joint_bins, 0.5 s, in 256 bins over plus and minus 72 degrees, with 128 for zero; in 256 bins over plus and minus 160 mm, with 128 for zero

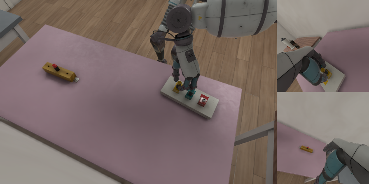R joints 105 64 -41 124 -106 102 -132, 625 -309 409, 0 0 -100, 100 0 0, 119, tips 21 -14 152, 30 130 154, 6 130 155. L joints 127 57 -113 123 58 -99 136, 639 319 83, 2 -2 -100, -37 -93 1, 23, tips 22 -36 153, 34 -79 154, 9 -80 154. Torso joints 409. Camera 1023 396 648, -37 -29 -88, -60 80 -1

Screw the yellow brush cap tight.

128 128 128 128 128 128 128 255 128 128 128 128 128 128 128 128 128 123 121 134 117 147 115 158 50 128 128 128 128 128 128 128 128 128 129
